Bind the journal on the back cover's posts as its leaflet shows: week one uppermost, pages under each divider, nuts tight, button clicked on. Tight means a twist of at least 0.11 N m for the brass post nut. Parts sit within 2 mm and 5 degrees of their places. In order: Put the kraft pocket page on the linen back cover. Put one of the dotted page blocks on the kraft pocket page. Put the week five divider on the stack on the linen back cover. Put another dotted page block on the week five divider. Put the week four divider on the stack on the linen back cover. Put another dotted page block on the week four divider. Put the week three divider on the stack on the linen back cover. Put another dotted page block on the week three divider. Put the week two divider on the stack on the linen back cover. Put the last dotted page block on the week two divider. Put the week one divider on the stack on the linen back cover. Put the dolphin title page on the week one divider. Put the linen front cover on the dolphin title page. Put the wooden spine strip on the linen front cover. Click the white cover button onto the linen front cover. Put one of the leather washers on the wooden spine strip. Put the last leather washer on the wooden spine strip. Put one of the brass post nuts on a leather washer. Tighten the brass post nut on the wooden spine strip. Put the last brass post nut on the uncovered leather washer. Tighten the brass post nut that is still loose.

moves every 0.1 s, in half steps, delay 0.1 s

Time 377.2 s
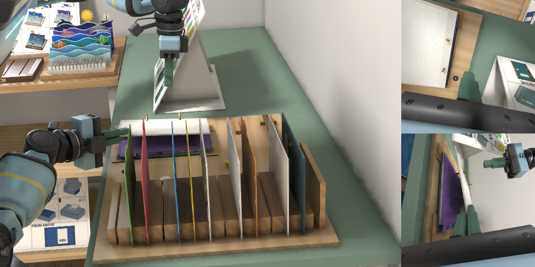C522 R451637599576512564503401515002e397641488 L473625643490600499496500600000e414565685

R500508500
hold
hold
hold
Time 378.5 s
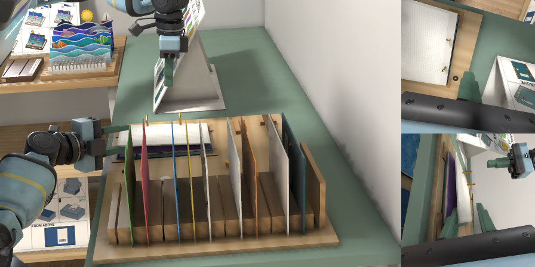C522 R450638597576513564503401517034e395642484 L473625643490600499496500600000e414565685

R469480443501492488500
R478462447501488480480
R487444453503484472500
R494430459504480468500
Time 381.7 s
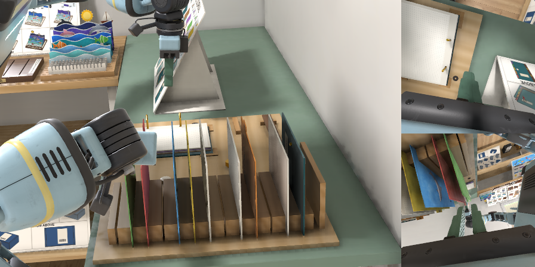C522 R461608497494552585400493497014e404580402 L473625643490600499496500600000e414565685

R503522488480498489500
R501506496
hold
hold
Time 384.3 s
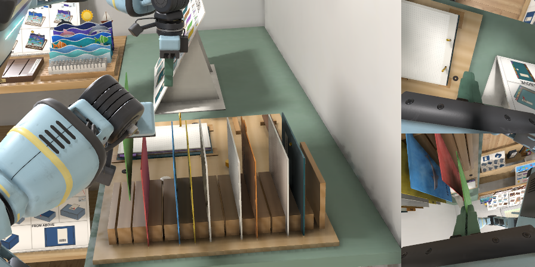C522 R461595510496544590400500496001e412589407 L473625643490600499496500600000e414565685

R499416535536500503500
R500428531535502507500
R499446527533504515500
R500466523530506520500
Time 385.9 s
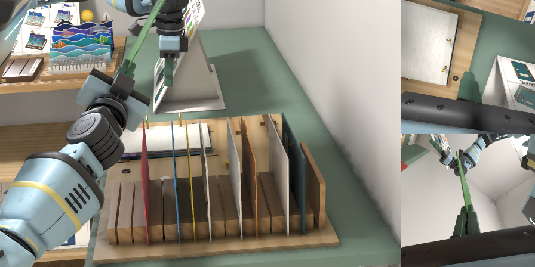C522 R462581543522470593420440500001e412620429 L473625643490600499496500600000e414565685

R494520554508512525500e572470502
R492526554506514524500e568480515
R489540559505516528500e547508541
R486550563507516531500e519538563
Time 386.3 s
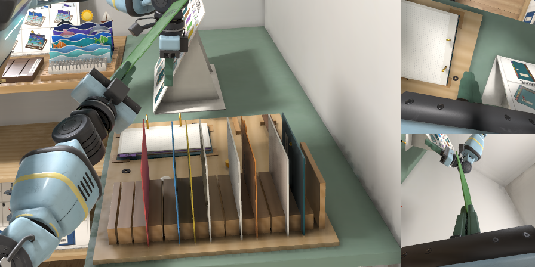C522 R460586556537470588434425503001e425618434 L473625643490600499496500600000e414565685

R486560563506516533500e493556575
R486566563504516532500e473560580
R487568561504516532500
R487572561504518532500
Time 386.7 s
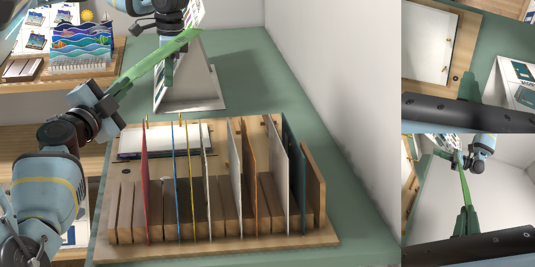C522 R456600570554478581455411506001e419631452 L473625643490600499496500600000e414565685

R486576563504518534500
R486576563504516532500
R489576561502516532500
R489574561502516533500
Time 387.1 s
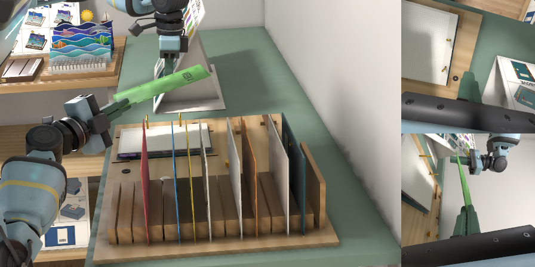C522 R453616584568491573479403508001e406639471 L473625643490600499496500600000e414565685

R489572561502516533500
R492560549501514527500
R496530526500508515500
R499508506
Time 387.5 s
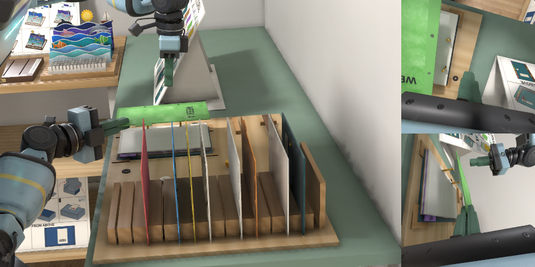C522 R451629595576506565501400508001e397641485 L473625643490600499496500600000e414565685

hold
hold
hold
R500504515496498501500
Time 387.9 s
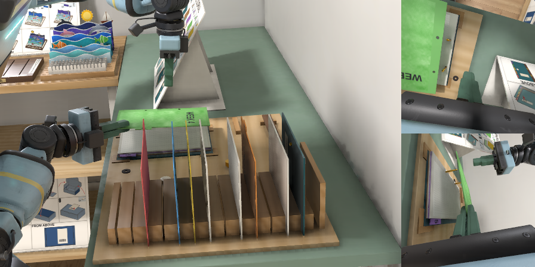C522 R451630595576507564502400509001e397641485 L473625643490600499496500600000e414565685

R501510527494498500500
R501512521
R500512508
R498512500
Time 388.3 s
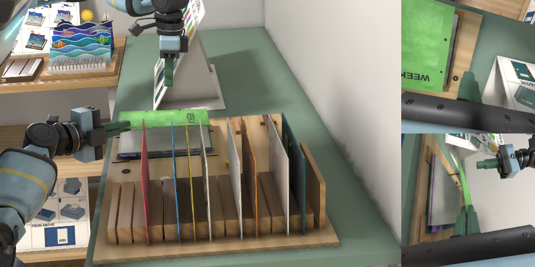C522 R451632599576509565502401511001e398641488 L473625643490600499496500600000e414565685

R500512500
R500514500498500500500
R500514500496500499500
R500514500494500500500
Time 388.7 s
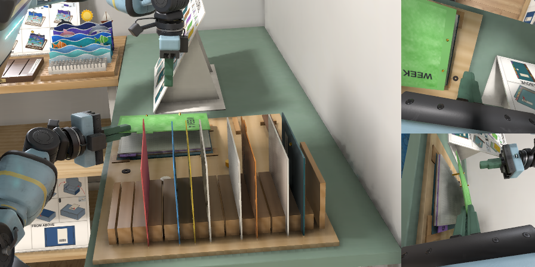C522 R451635599576510565502401512001e398641488 L473625643490600499496500600000e414565685

R500512502
R500512502496500499500
R500512502494500499500
R500508500
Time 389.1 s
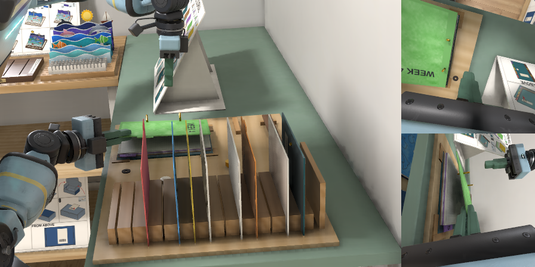C522 R451638600576512564502401516001e398641488 L473625643490600499496500600000e414565685

hold
hold
hold
R500500500500500500529
hold
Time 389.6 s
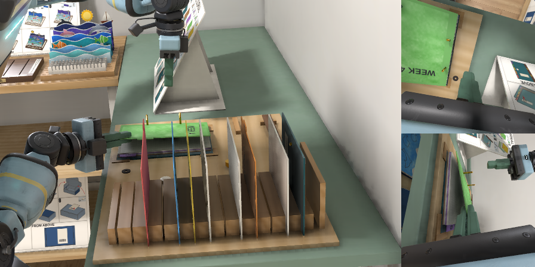C522 R451638600576512564502402517001e398641488 L473625643490600499496500600000e414565685

hold
hold
hold
hold
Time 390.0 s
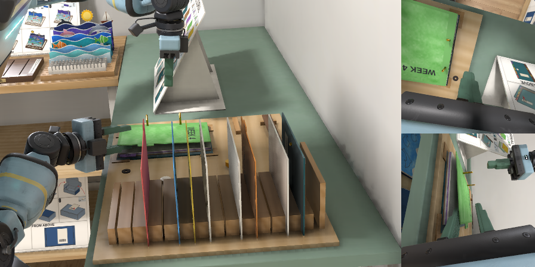C522 R451638600576512564501402517030e398641488 L473625643490600499496500600000e414565685

R493500488
R478500465e493504463
R470494449500496498500
R472484441500492492500
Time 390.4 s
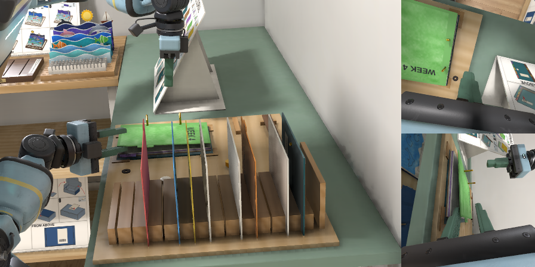C522 R447638593575512565501402517030e396642481 L473625643490600499496500600000e414565685

R479474443500486484500
R487464447500482477500
R496452450501478473484
R503444449501476471500
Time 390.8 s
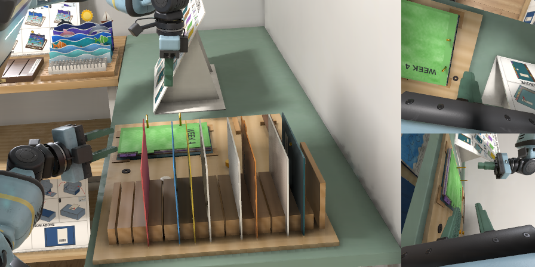C522 R444630581567501574484403516022e401639463 L473625643490600499496500600000e414565685

R507440448499476471500
R511436449499476473500
R513432450499476473500
R515432450497476472500
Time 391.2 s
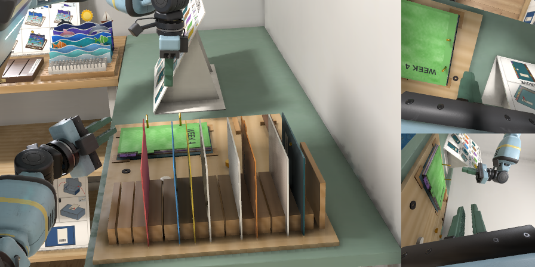C522 R446617569551489585461409512014e413630445 L473625643490600499496500600000e414565685

R517430451497476472500
R519430451495476472500
R521432450492476473500
R525432449492476473500
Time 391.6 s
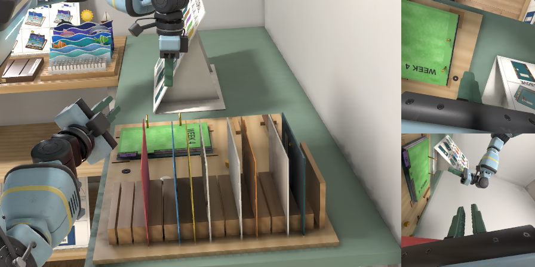C522 R451602558532485593441419507014e424615430 L473625643490600499496500600000e414565685

R528436447490476475500
R529444443486478474500
R534454440484480473500
R537472437482482475500
